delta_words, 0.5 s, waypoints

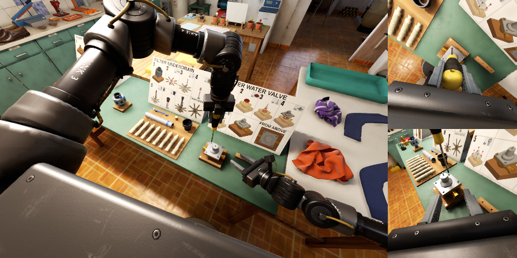R 189 573 282, -50 43 75, 83 0 55, 46. L 91 466 413, 0 100 0, 100 0 -4, 33. Base. Camera 705, 0 79 62, 100 0 0

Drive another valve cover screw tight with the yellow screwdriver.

R right 0 L left 5 down 1 near 3 ccw 69 close 33 B500500500
